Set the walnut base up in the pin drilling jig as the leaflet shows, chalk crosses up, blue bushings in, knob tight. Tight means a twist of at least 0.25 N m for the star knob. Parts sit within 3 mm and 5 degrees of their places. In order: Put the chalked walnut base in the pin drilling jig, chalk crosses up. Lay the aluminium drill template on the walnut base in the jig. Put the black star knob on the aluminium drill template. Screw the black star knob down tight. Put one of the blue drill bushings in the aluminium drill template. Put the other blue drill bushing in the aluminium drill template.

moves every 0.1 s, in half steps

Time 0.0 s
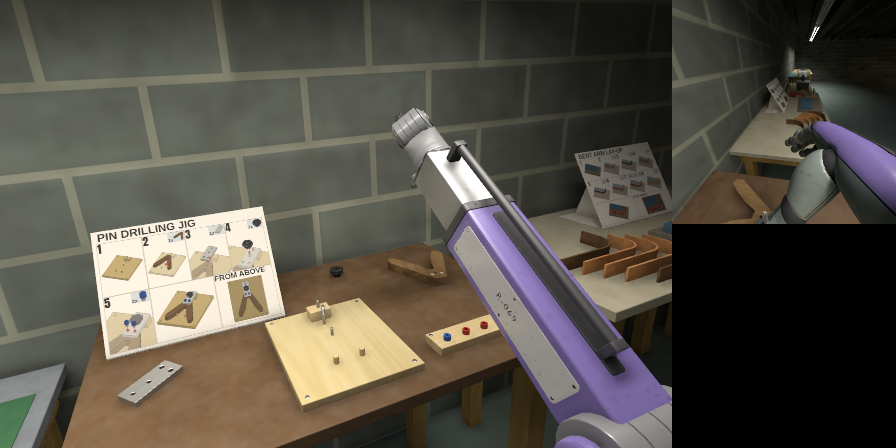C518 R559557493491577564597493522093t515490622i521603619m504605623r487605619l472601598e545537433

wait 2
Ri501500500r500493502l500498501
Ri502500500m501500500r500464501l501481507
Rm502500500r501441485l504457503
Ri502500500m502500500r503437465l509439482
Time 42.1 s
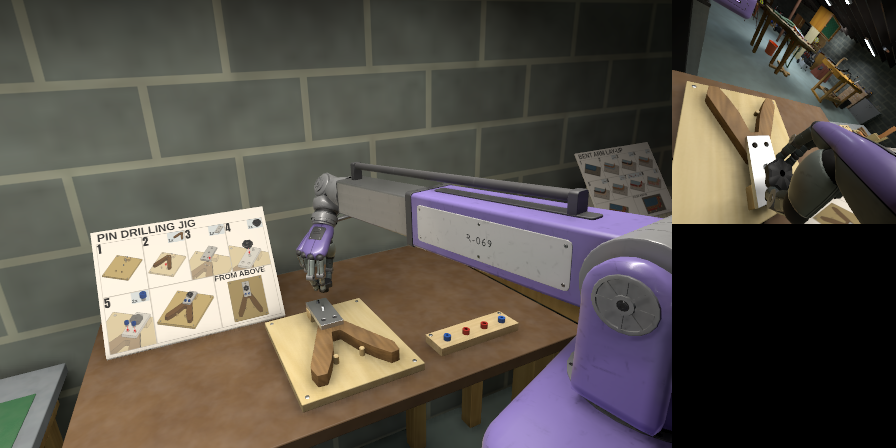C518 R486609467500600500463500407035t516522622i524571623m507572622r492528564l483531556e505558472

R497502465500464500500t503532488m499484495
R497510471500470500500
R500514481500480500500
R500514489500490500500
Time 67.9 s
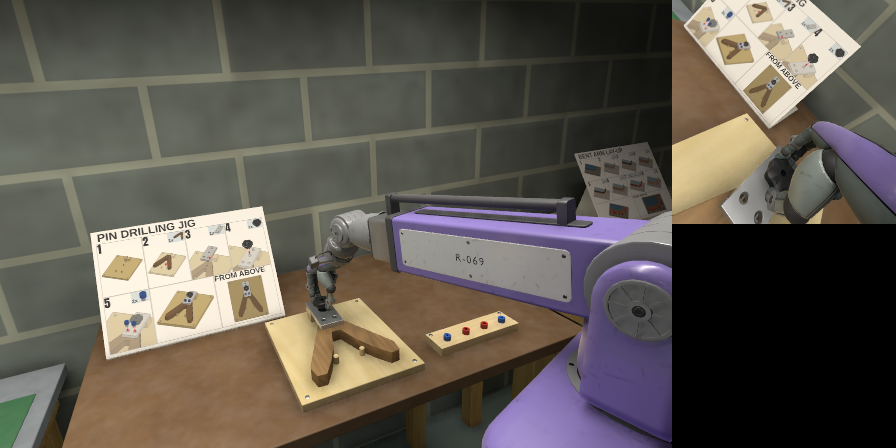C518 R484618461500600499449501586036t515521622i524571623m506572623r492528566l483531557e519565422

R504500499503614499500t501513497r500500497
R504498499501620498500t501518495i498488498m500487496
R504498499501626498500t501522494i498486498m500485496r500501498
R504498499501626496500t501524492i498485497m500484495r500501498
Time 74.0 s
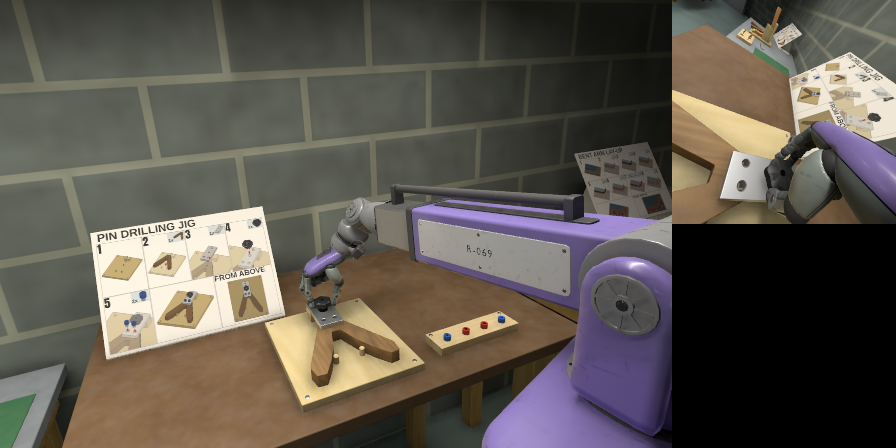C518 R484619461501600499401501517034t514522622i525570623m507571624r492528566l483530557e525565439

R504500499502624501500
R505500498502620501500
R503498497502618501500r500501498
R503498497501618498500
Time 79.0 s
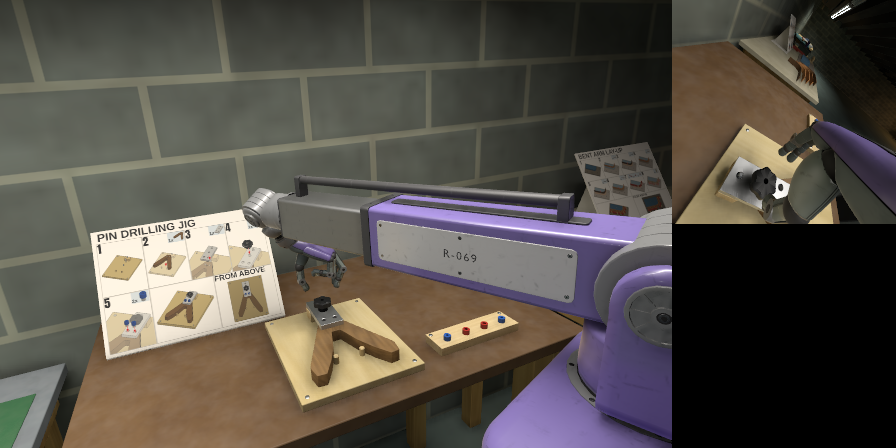C518 R485607461500600500598500522054t515513622i523582623m506583623r492532578l482532570e477555434

R503480499
hold
hold
hold
B499500500
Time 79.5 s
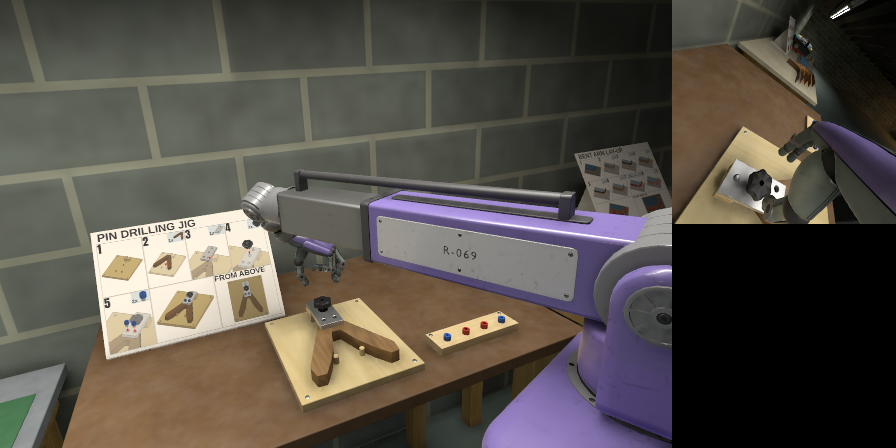C518 R485604461500600500598500522054t515513622i523582623m506583623r492532578l482532570e477553434

B492498500
B480496500
B466493500
B454491500
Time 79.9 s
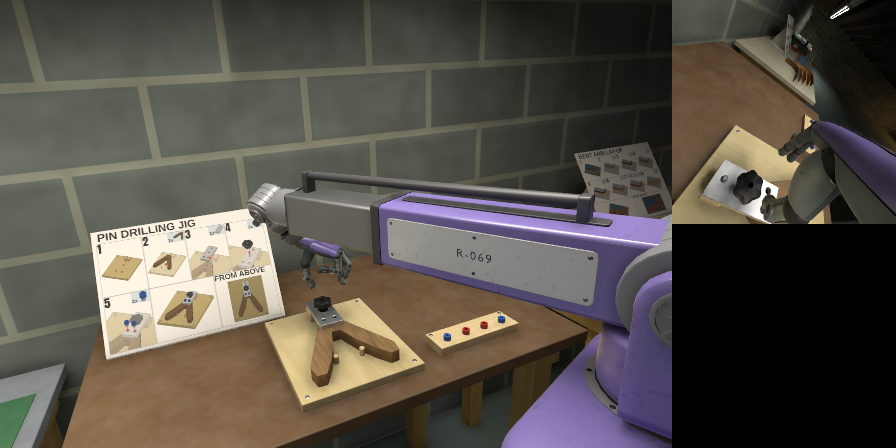C518 R490604457500600500598500522054t515513622i523582623m506583623r492532578l482532570e483553430

B444488500
B439487500
B436487500
B434487500
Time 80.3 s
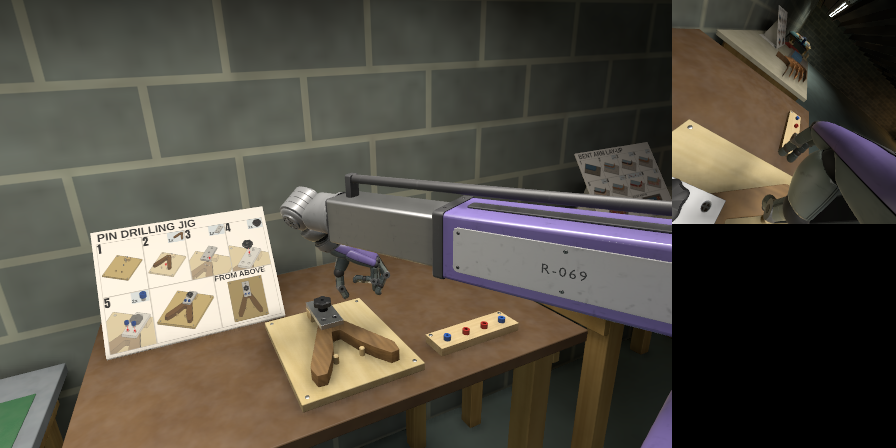C518 R510604441500600500598500522054t515513622i523582623m506583623r492532578l482532570e503553414

B437487500
B441487500
B449489501
B460492501
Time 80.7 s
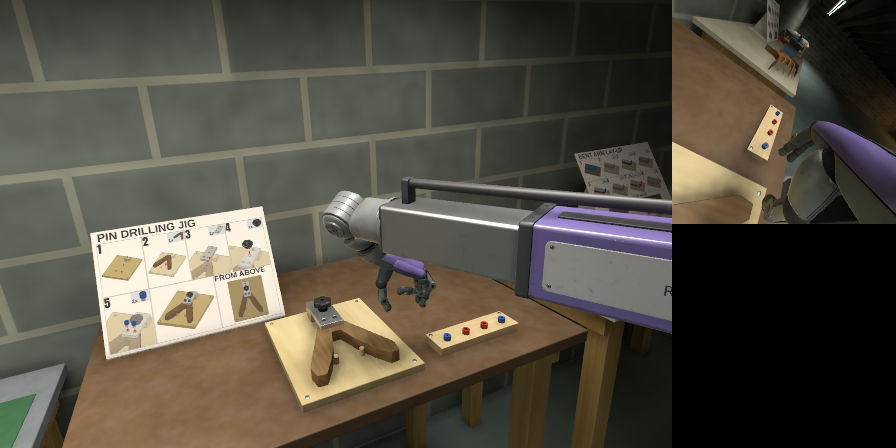C518 R530603425500600500598500522054t515513622i523582623m506583623r492532578l482533570e522553399

B472494500
B485497500
hold
hold
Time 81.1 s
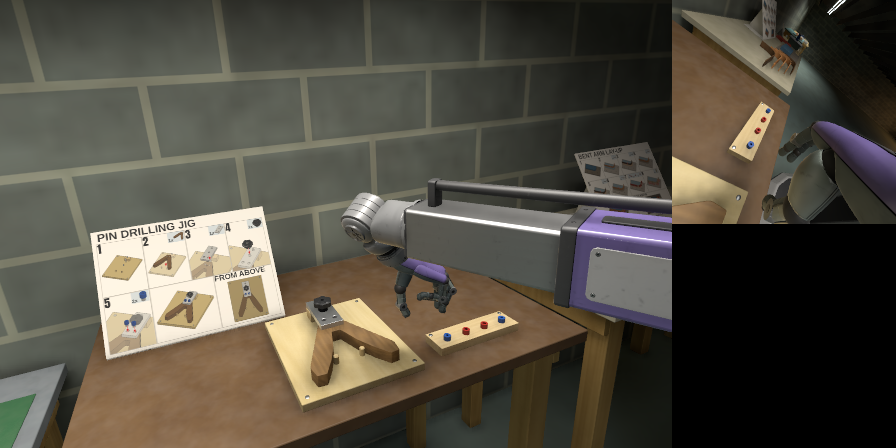C518 R536603420500600500598500522054t515513622i523582623m506583623r492532578l482533570e528553394

R499500502
hold
hold
hold
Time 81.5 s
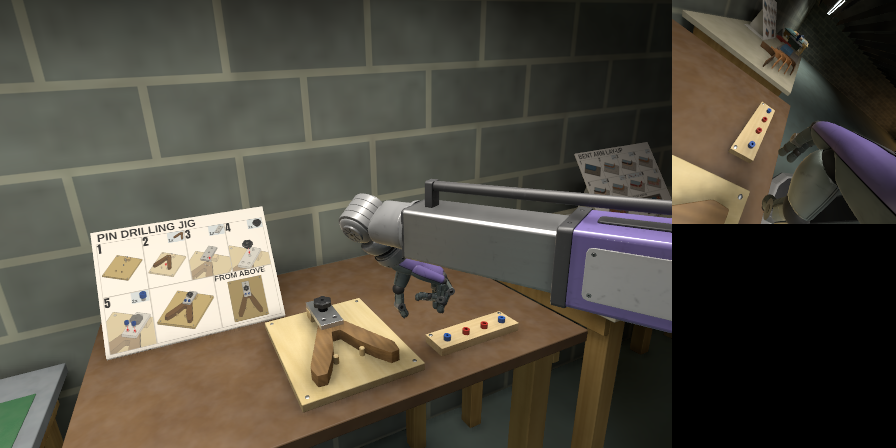C518 R535604421500600500598500522054t515513622i523582623m506583623r492532578l482533570e528553394

Rt500497501i499504500m500495499
Rt500490501i497511498m499484496
Rt500482501i495517497m499467482
Rt500481499i494517495m500461470
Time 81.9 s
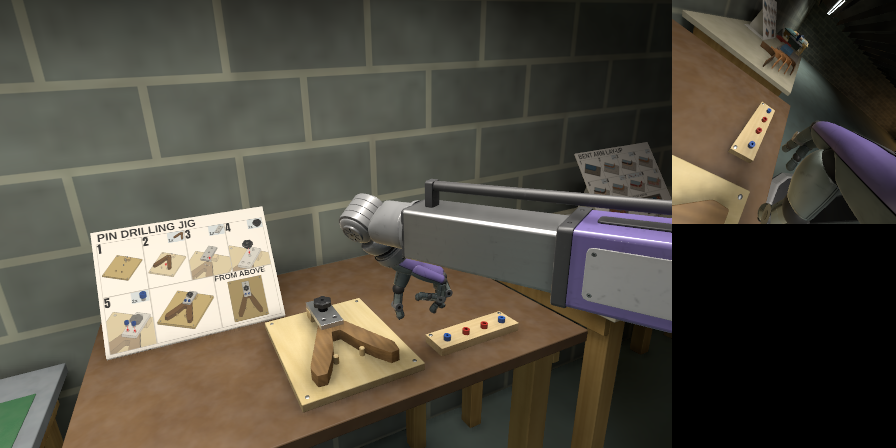C518 R535604421500600500598500522060t515504623i521592622m505567618r492532578l482533570e528553394

Rt500486499i495511497m501473475
Ri497505498
Rm501494492
Rm501496493
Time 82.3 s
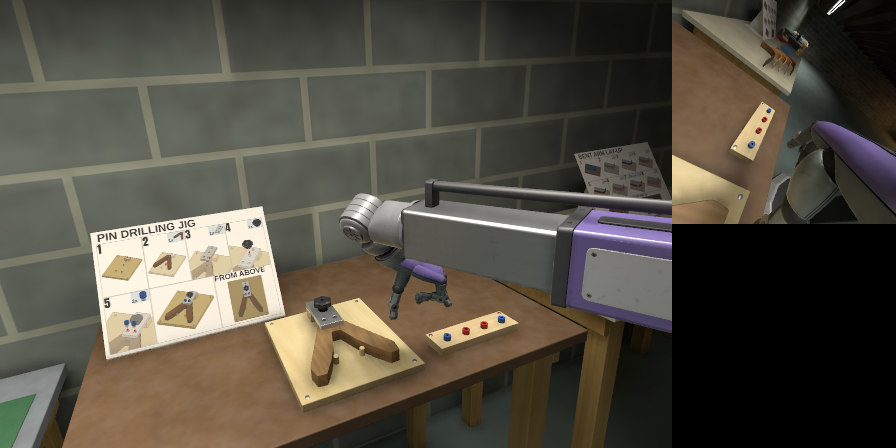C518 R535604421500600500598500522065t515490622i516603619m506538591r492532578l482533570e528553394

hold
R506500502504500501500m500499497
R509502503509498505500t500502500i500498501
R516506508516496510500t500505500i499495502
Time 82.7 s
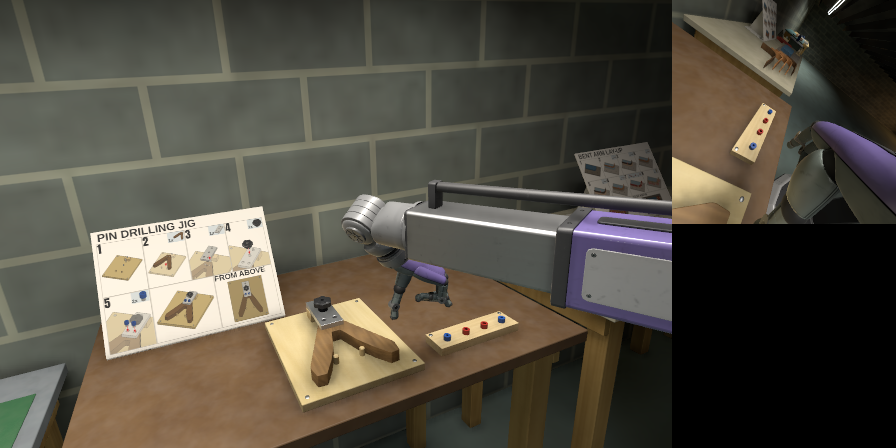C518 R536604421499600502597500523064t515491622i516603619m506536587r492532578l482532570e529553393

R524512515523494512500t500509500i499492502
R534524523531492513500t500510500i499491503
R543536530535490514500t500511499i500490502
R551552537535486510500t500511500i500492502
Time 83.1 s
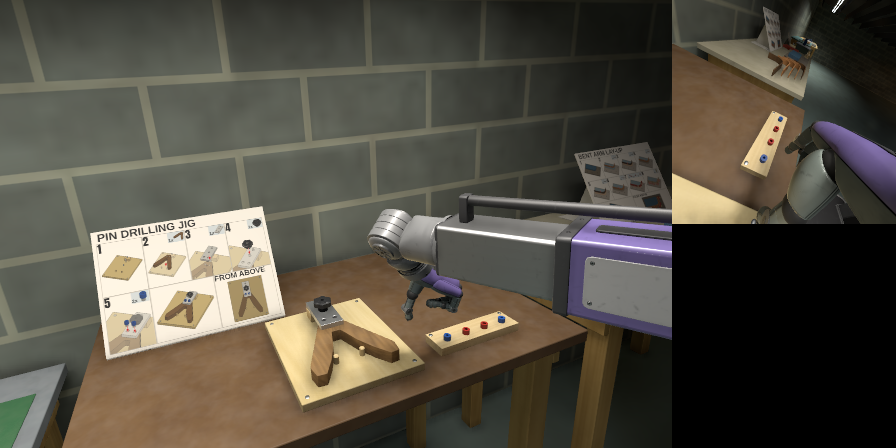C518 R542610427489597523596504529046t515503622i515591622m506536587r492532578l482533570e539558388

R553562542534486506500t500511500i500491502
R547566536529488502500t500509500i500492501
R534558525523490502500t500507500i500490501
R521544514t500505500i500489500
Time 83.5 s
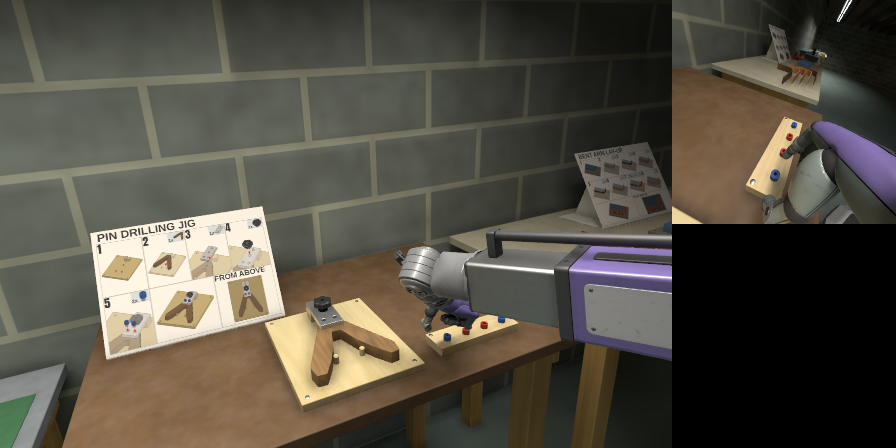C518 R550621434485591538593500537030t515514622i515580623m506536587r492532578l482533570e549571384

R511528506506498500500t500504500i500490500
Rt500505500
R502504501t500506500i500495500
Rt500507500
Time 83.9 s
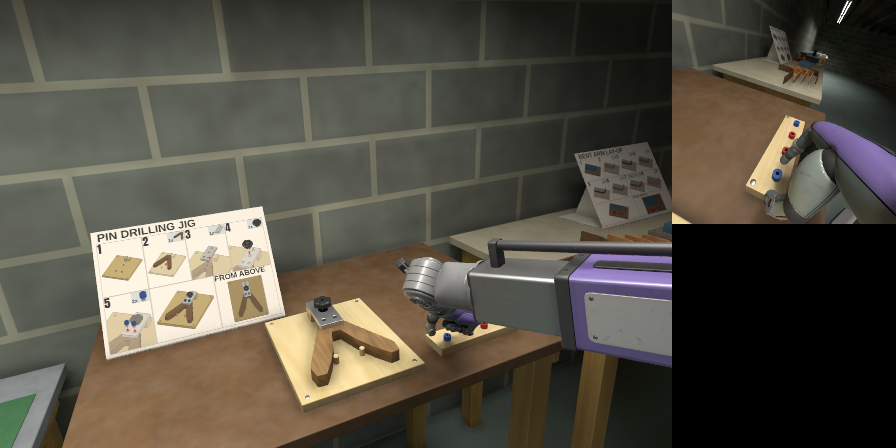C518 R550624435485591539593500537019t515520622i515571623m506536587r492532578l482533570e551575384

Rt500500499i500494499
Rt500499500i500499500
R506500502t500501500
R513504507t500503500i500499500
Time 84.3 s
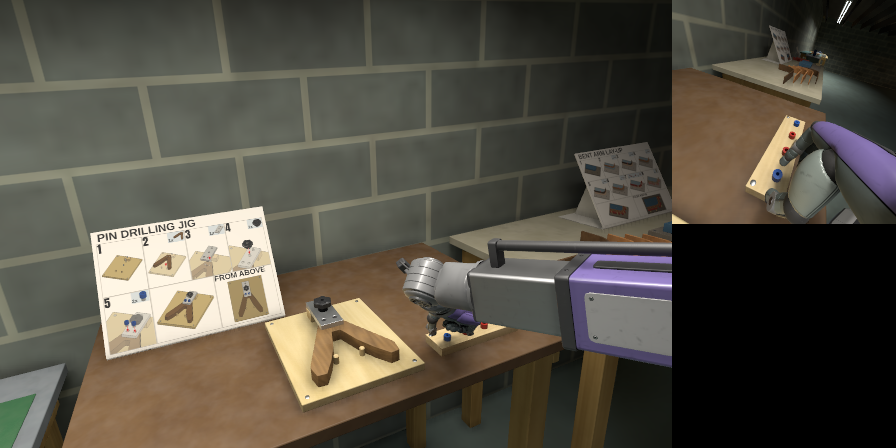C518 R551624435485591539593500537017t515521622i515570623m506536587r492532578l482533570e551575384

R516512508t501516496i501486497m500499497r500499497l501499498
R514522507t500501500i500499500m500500499r500499500l500500501
R509526505t500501501i500499500m500501500
R505524504t499499502m500501501
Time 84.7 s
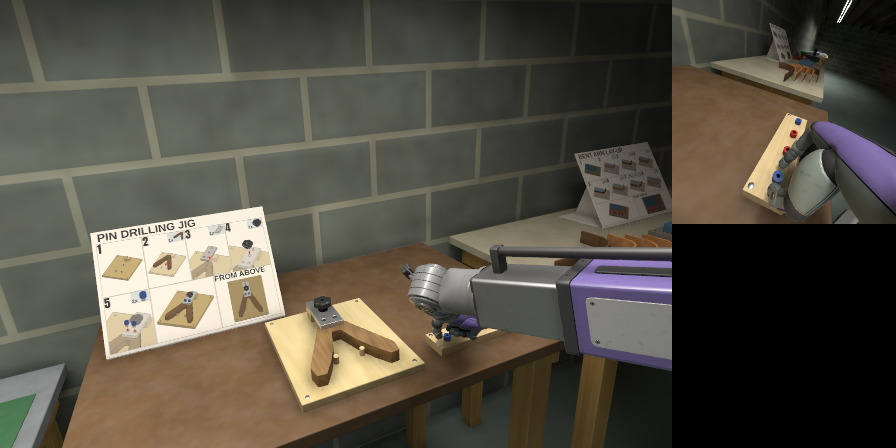C518 R553629436485591539593500537010t515526622i515565623m506536586r492531578l481532570e553579385

R504516501t500503501
Rt500503500i500498500l501500500
Rt501508498i501492499m500499498r500500498l501500498
Rt501513496i502487497m500498496r500499496l502499496
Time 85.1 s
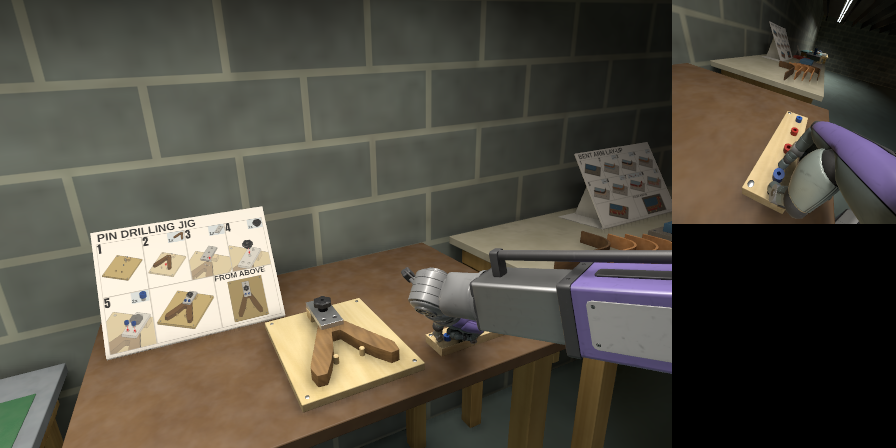C518 R553630436484591539593500537006t516529622i516563622m506536586r492531578l482532570e553580385

R502500501500498500500t501519494i503482495m500498496
Rt500513496i502486496m500498496r500499496l502499496
Rt500510497i501489497m500498496r500499496l502499496
Ri502489497m500499496r500499496
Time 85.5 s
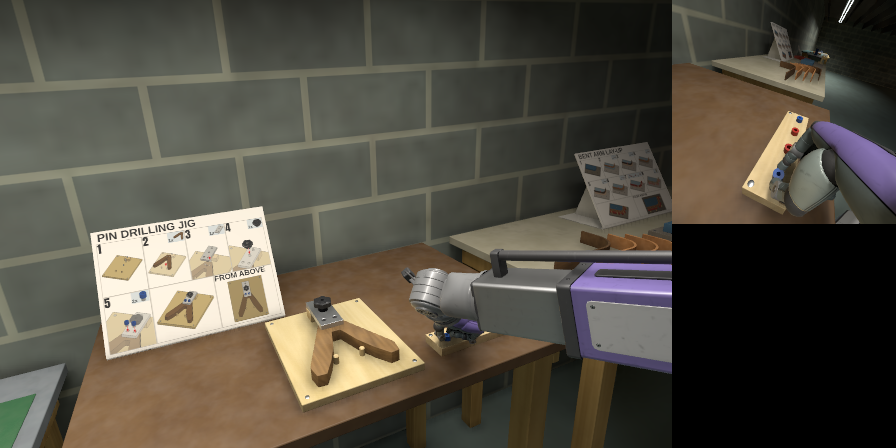C518 R553630436484591539592500538000t516533621i516559622m506534580r492530573l484531564e553580385

Rm500499496r500499496l501499496
Rm501499496r500499496l501499496
Rm501499496r500499496
Rt501510497m500499496r500499496l500500498
Rm500499496r500499496
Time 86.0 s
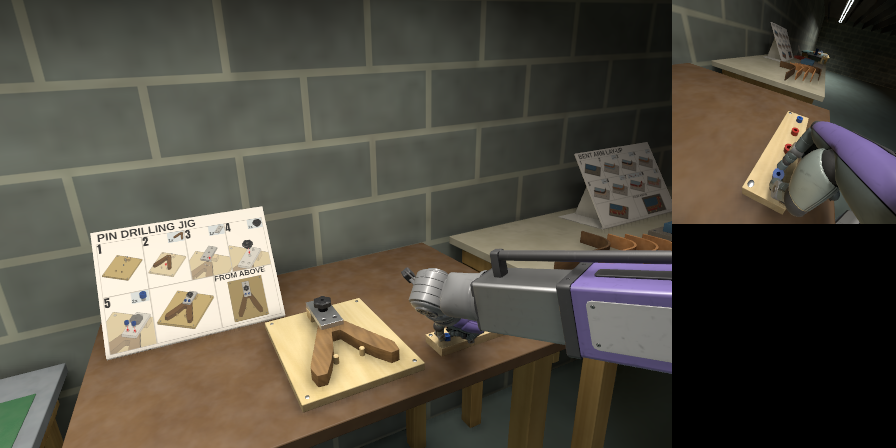C518 R553630436484591539592500538000t516533621i517559622m507532575r492528569l484530560e553580385

R502496501
R500490500m500500497r500500497l500501499
R500480500
R496470501t501506498i500494498m500501498l500501499
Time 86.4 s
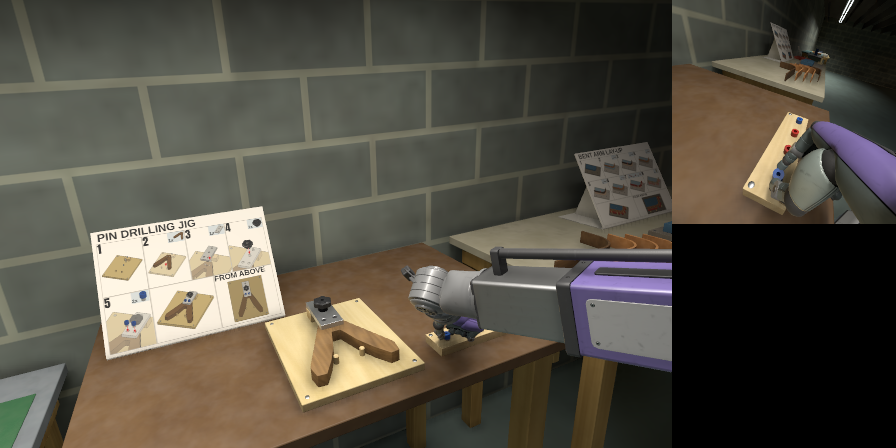C518 R553628436484591539592500538000t516533621i517559622m507532571r492528566l483530558e553579385

R480458503500498500500r499501498
R459452507500494500500
R431448514500488500500m500500501l501500501
R411452518500486500500
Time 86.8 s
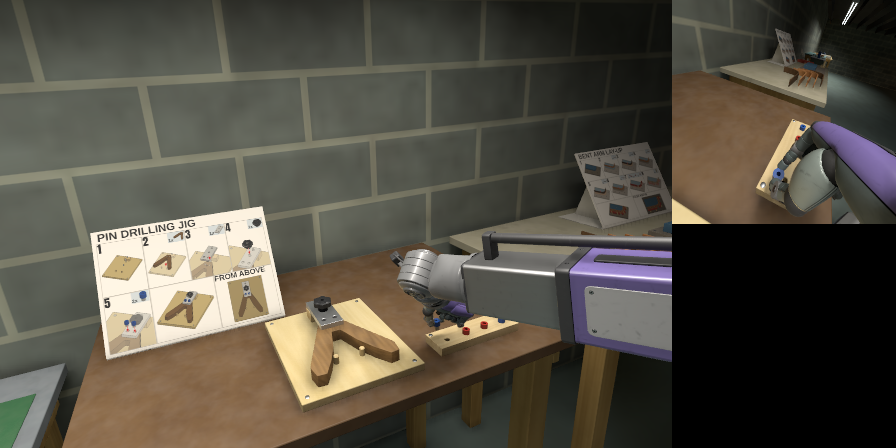C518 R545620438483591538591500541000t516533621i516560622m507533570r492529565l483531557e547572386

R397456523500484500500
R390464523500482500500t501508497i501492498r500500498
R388470524501482503500t502510497i502490498m500500499
R386476523501482503500t502511496i502488497
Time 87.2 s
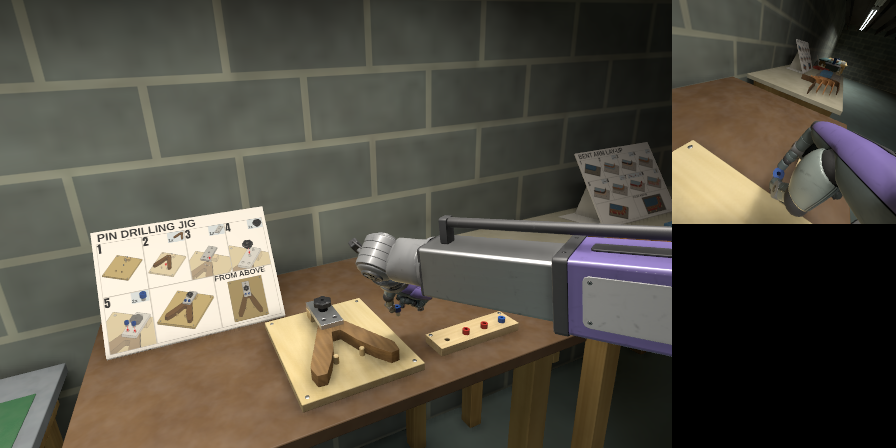C518 R524613442479591536586500551000t516533621i516560622m507533571r492529565l483531557e531566390

R388480524501482503500t502513496i502486496l501500500
R388488522500482500500t502514495i502484495m500500499
R388494522500482500500t502515494
R393502522499482502500t502518494i503482494
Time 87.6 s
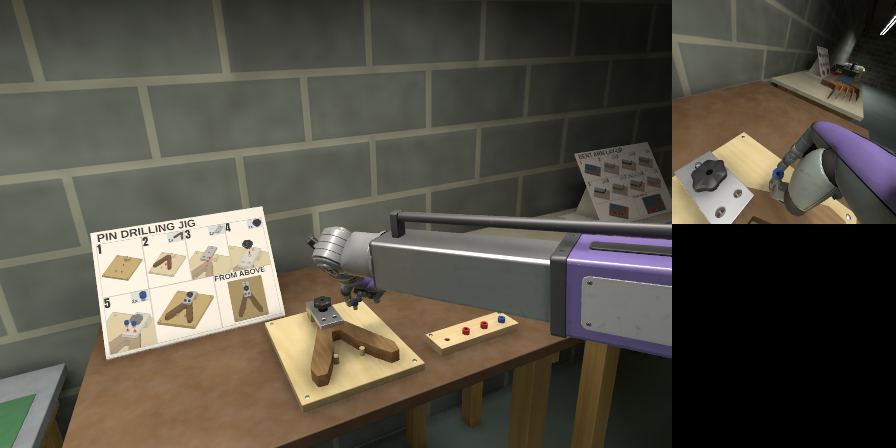C518 R501611446475591533579499561000t517533621i516559622m507533570r492529565l483531557e514565394

R413512518501484503500
R438518514501488503500
R464518506
R484514503t501512496i502487496
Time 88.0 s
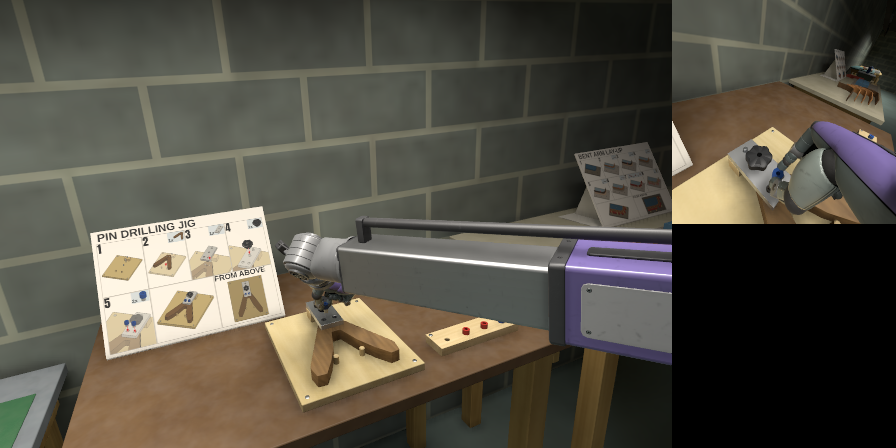C518 R487614449472591531574500567000t517534622i516559622m507533570r492529564l483531557e503567397

R500508500t500507498i501492498
Rl500500501
R504498499t500508497m500500501
hold
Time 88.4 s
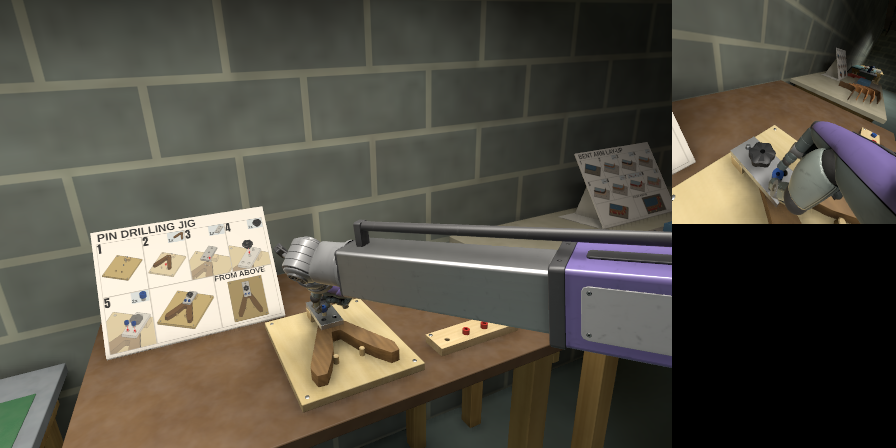C518 R487615449472591531574500567000t516533622i516559622m507533570r492529564l483531557e503569397

hold
hold
R502500501
R502504501
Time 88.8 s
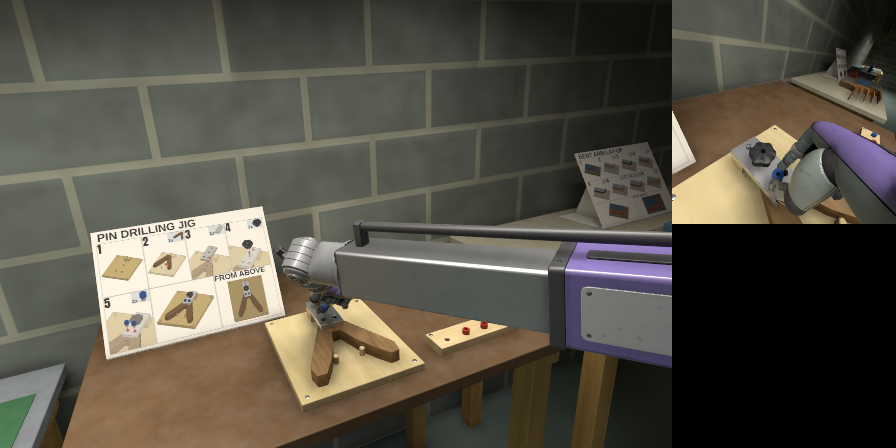C518 R486616449472591531574500567000t516533622i516559622m507533571r492529564l483531557e503569397

R500508500
R503510499
R503510499
R503512499
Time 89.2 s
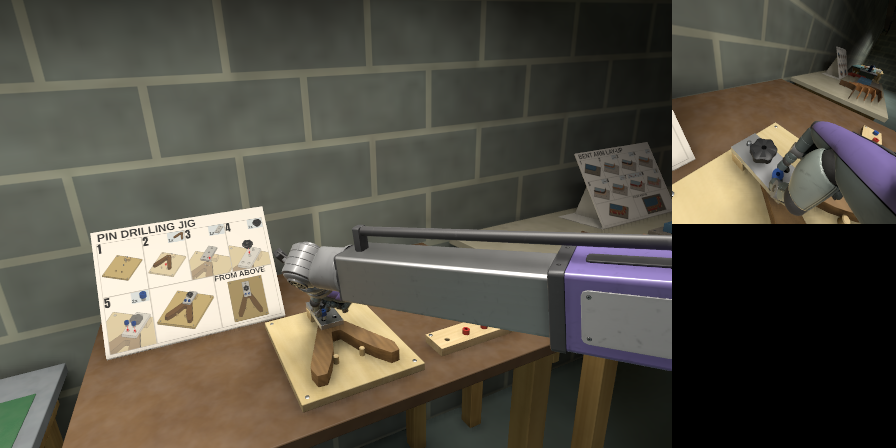C518 R486618449472591531574500567000t516533622i516559622m507533571r492529564l483531557e502571397

R502514501
R503512499
R504510499
R503506499
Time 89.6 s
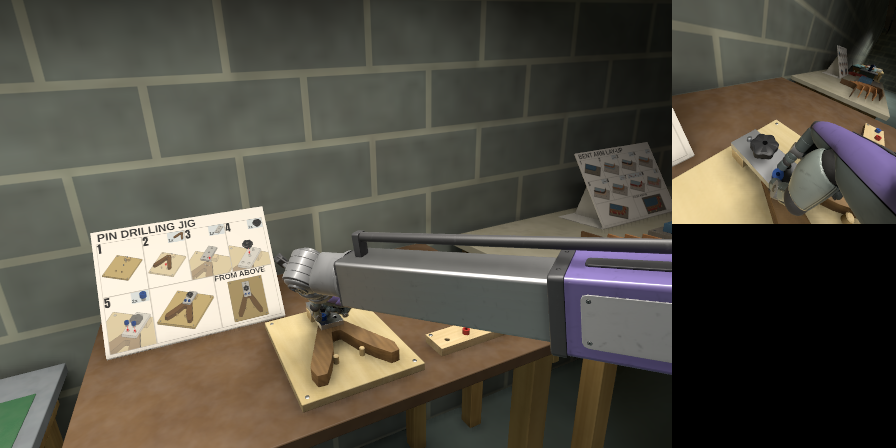C518 R486621449472591531574500567000t516533622i516559622m507533571r492529564l483531557e502573397

hold
hold
Rt501511497i501491498
Rt501505499i501496499r500500499
Rt500499500i500501500r500500499l500500499
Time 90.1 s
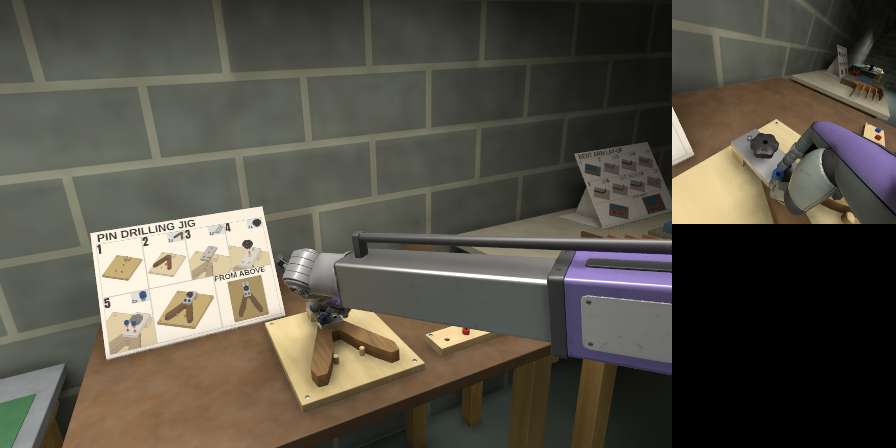C518 R486621449472591531574500567000t516533622i516559622m507533571r492529564l483531557e502573397

Rr499500500l499500500
Rr499500500l500500501
Rt500499500i500501500r500500501l500500501
Rt500498500i500501500r501500500
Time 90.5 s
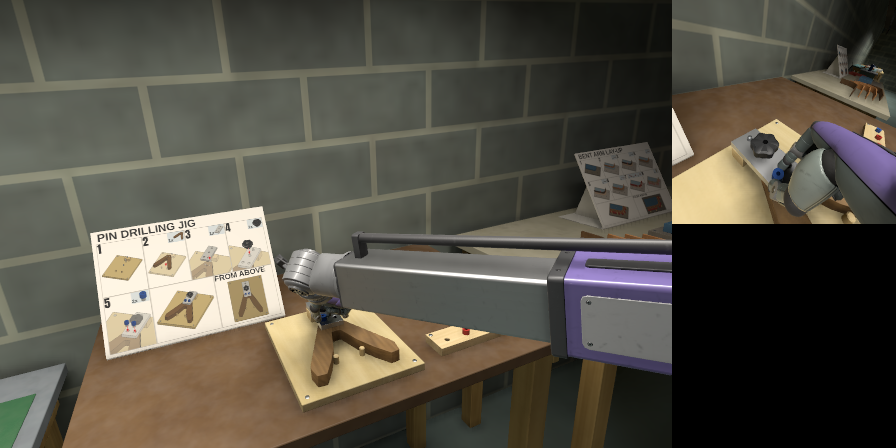C518 R486621449472591531574500567000t516531622i516561622m507533571r492528565l482530557e502574397

Rt500494500i499506501m500500502r500500501l501500501
Rt499494500i498508501m500501508r500501505l500500502
Rt499497500i499506501m500502510r499501506l500501509
Rt499500500m500501506l500501507
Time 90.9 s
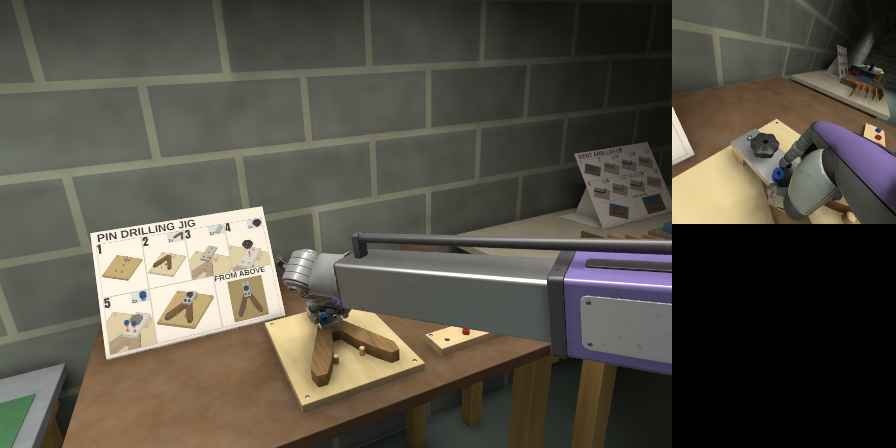C518 R486621449472591531574500567009t516526622i515567623m507533575r492529568l482530558e502574397

Rm500501503r499502508l500501507
Rm499501503r500501503l500501503
Rm499502507r500501503
Rr500501503l500501502
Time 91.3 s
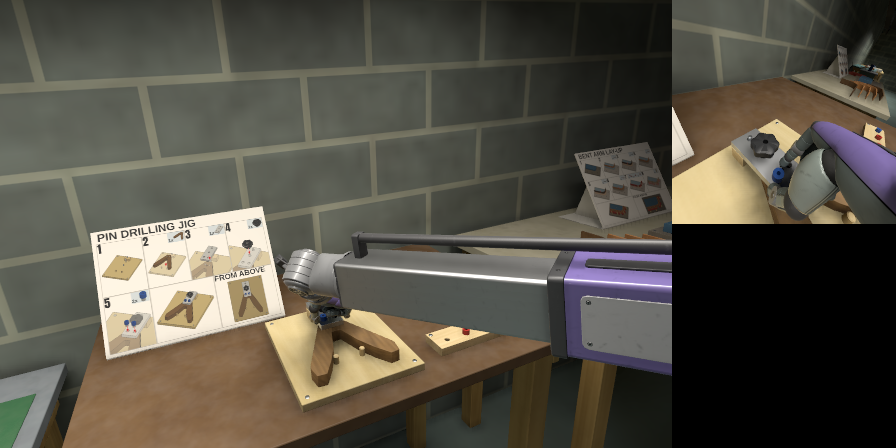C518 R486621449472591531574500567010t515527622i515568623m506535582r491531575l482532566e502574397

Rm500501503l500501502
Rm500501502l500501504
hold
hold
R504488499
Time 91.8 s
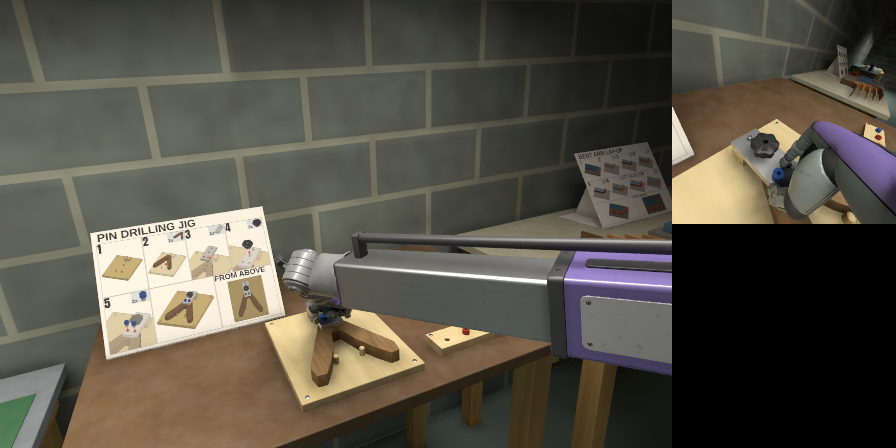C518 R486621449472591531574500567011t515527622i515568623m506536587r491532578l482533570e502574397

R506478500
R513464500
R526456499t500499500i500501500
R553456500t500498500i500502500
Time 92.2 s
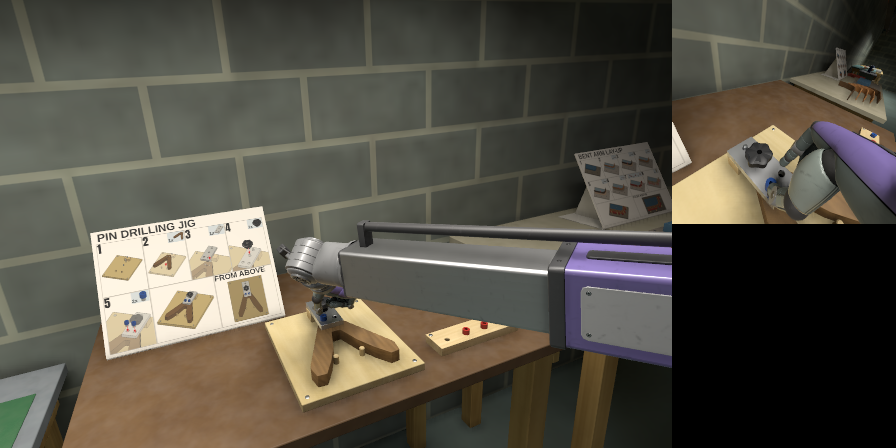C518 R488616449472591531574500567011t515527622i515568623m506536587r491532578l482533570e504569397

R579464498503502499500
R603476498
R615484498503504497500
R621490498501504496500
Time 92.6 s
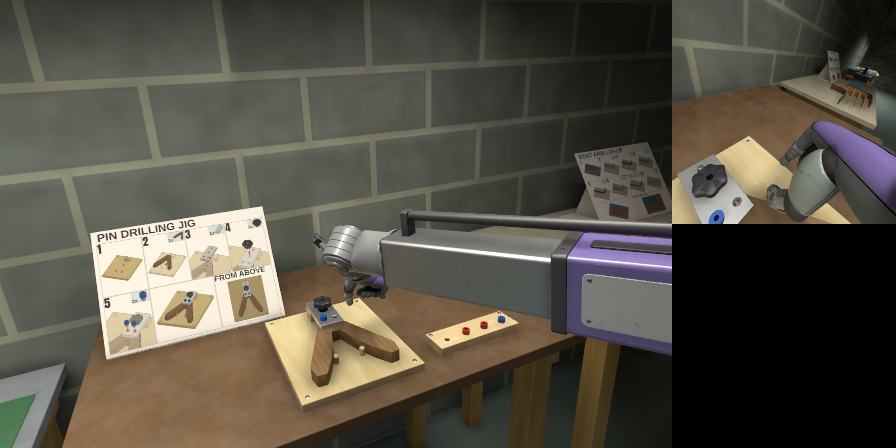C518 R509610449473590533575498566013t515525622i515570623m506536587r491532578l482533570e520565395

R621496498501504496500
R621500498502504494500
R621504498502504494500
R623506499501504492500
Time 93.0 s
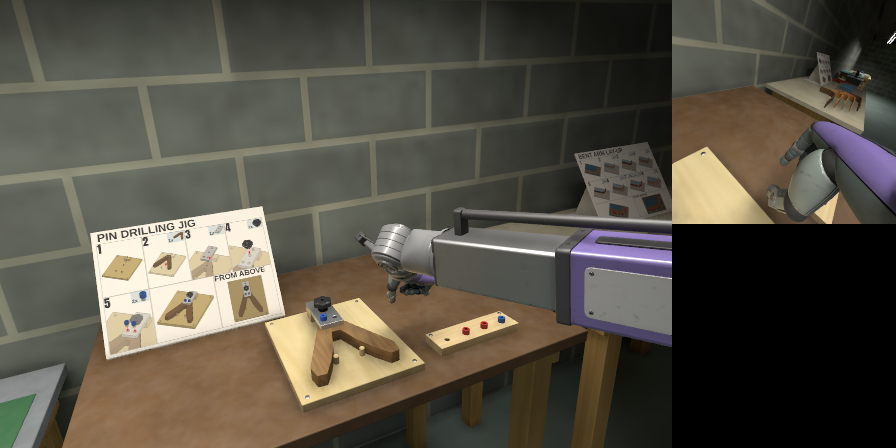C518 R532611449477591535577495564013t515525622i515570623m506536587r491532578l482533570e540565393

R623508499500504494500
R619510499500504494500
R621512498
R621518498500504500500
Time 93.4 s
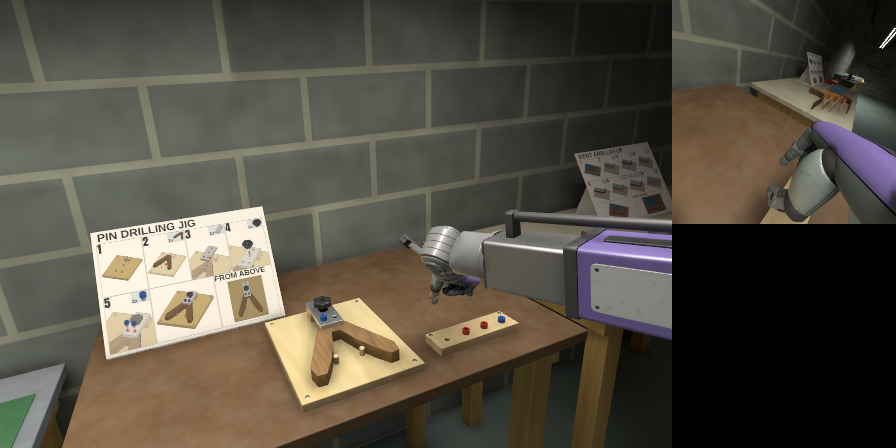C518 R555613449480592535578493563013t515525622i515570623m506536587r491532578l482533570e559567392

R623522499499504504500
R620526497497504508500
R615528498497504509500
R598530498497502508500
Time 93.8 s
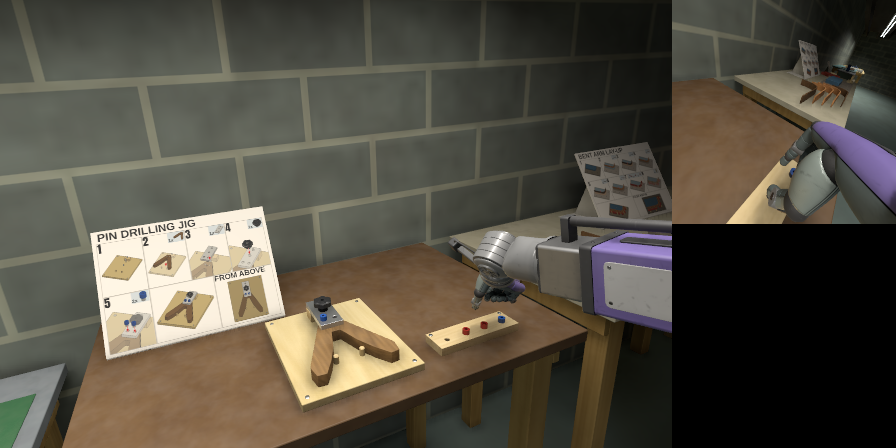C518 R578619449476591534579498561013t515525622i515570623m506536587r491532578l482533570e579570391

R577530499498502506500
R545526499
R522520499
R504510499
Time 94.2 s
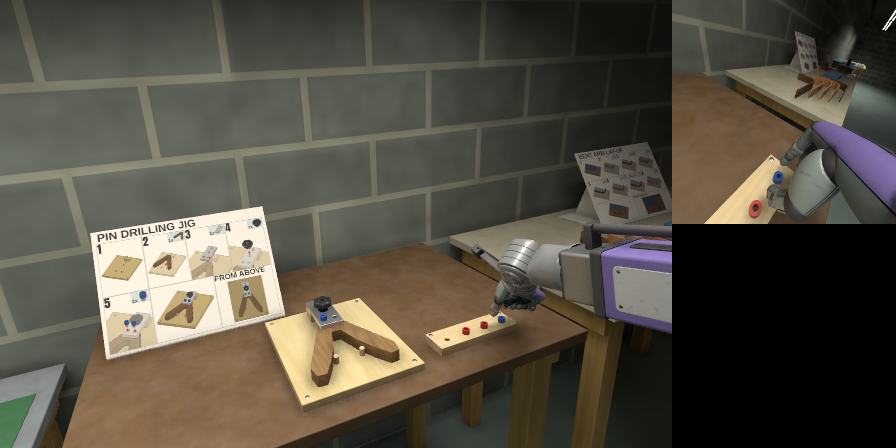C518 R585623449474591533579500561013t515525622i515570623m506536587r491532578l482533570e589574390

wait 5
R500500500
hold
hold
hold
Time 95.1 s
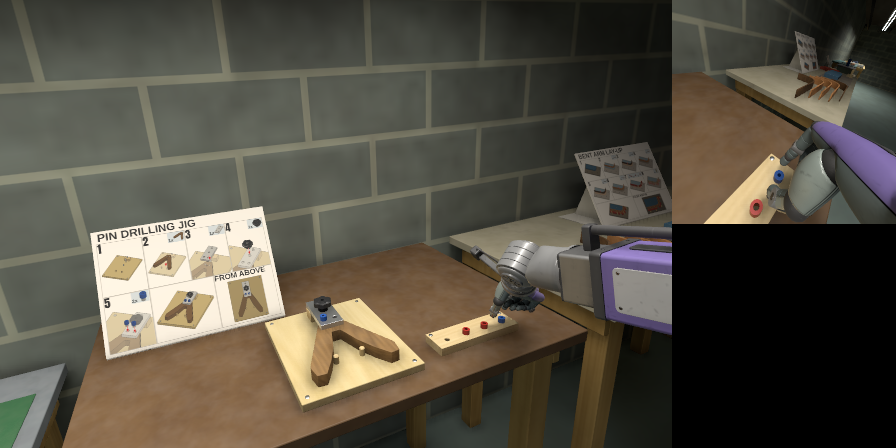C518 R585624449475591533580500561013t515525622i515570623m506536587r491532578l482533570e589574390

R508502503
R513508507
R512518508
R510526508t500502500i500495500
